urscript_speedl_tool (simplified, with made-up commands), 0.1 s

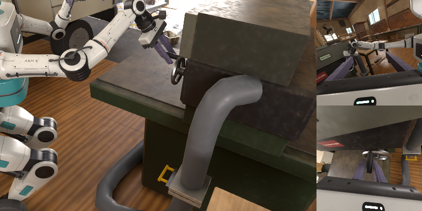R 92 447 973, 61 78 16, -39 46 -79, 29. L -287 286 1141, 40 7 -91, -91 15 -39, 128. Camera 1369, 5 58 81, 100 -8 0

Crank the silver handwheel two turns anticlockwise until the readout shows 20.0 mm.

right: speedl(in_tool([-0.026, 0.006, -0.009, 0.00, 0.00, 0.00]), a=5)
right: rq_move(136)
left: speedl(in_tool([0.000, 0.000, 0.000, 0.00, 0.00, 0.00]), a=5)
left: rq_move(0)
